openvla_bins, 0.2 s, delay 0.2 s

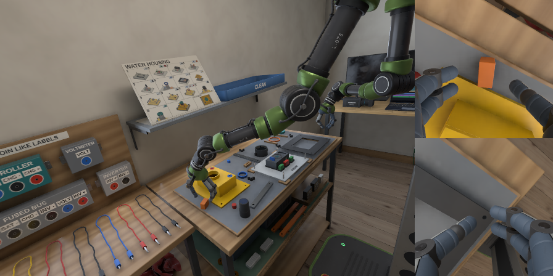R 757 -76 1249, 16 93 34, 98 -10 -19, 16, tips 0 -17 145, 12 16 147, -12 16 147. L -17 246 835, 21 92 32, -87 2 49, 62, tips 0 40 145, 12 -39 147, -12 -39 147. Base. Camera 586, -16 -92 -35

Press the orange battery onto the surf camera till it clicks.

128 128 128 128 128 128 34 128 128 128 128 128 128 128 128 128 128 136 132 127 127 128 104 128 126 128 128 130 128 128 130 128 128 128 128
